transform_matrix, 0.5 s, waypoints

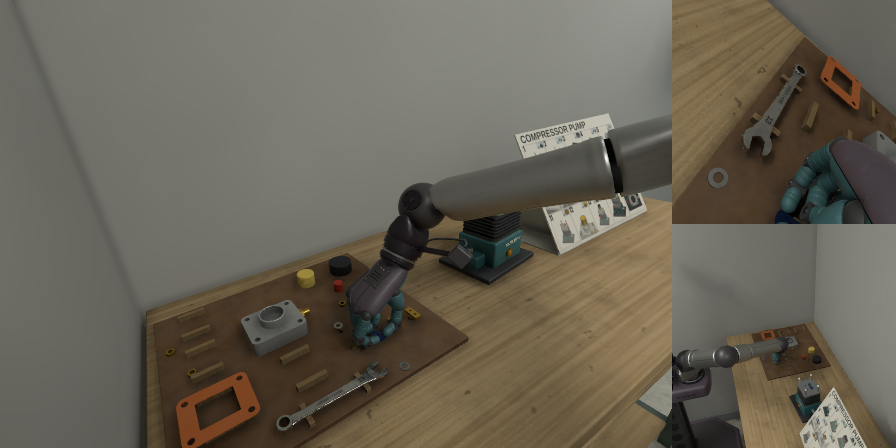R 533 38 12, 0 -3 -100, -4 100 -3, 2, tips 17 33 106, 18 57 107, 7 44 73, -10 40 65, -21 39 58. Base. Camera 177 278 417, 82 -41 -40, -48 -87 -9
matrix: -0.999 -0.039 0.002 0.533 -0.039 0.999 -0.030 0.038 -0.001 -0.030 -1.000 0.012; gripper: 0.002; thumb: 0.017 0.033 0.106; index: 0.018 0.057 0.107; middle: 0.007 0.044 0.073; ring: -0.010 0.040 0.065; little: -0.021 0.039 0.058
base: 0.000 0.000 0.000

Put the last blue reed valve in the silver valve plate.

matrix: -0.999 -0.039 0.002 0.533 -0.039 0.999 -0.030 0.038 -0.001 -0.030 -1.000 0.027; gripper: 0.000; thumb: 0.018 0.038 0.104; index: 0.019 0.054 0.106; middle: 0.007 0.044 0.068; ring: -0.010 0.040 0.059; little: -0.021 0.040 0.054
